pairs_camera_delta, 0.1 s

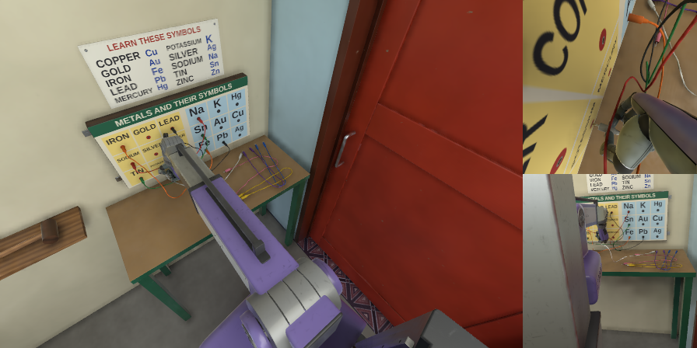R -421 5 1017, -80 44 41, 55 27 79, 0, tips 17 36 105, 19 57 103, 7 33 70, -8 29 63, -17 31 56. Base. Camera 855, 0 -67 -74

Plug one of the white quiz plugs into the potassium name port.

position x=-1 y=-1 z=+0 grip=+1 thumb thumb_x=+2 thumb_y=+8 thumb_z=-5 index index_x=+1 index_y=-7 index_z=-4 middle middle_x=+0 middle_y=+0 middle_z=+0 ring ring_x=+0 ring_y=+0 ring_z=+0 little little_x=+0 little_y=+0 little_z=+1 | base forward=+0 left=+0 turn_left=+0.0
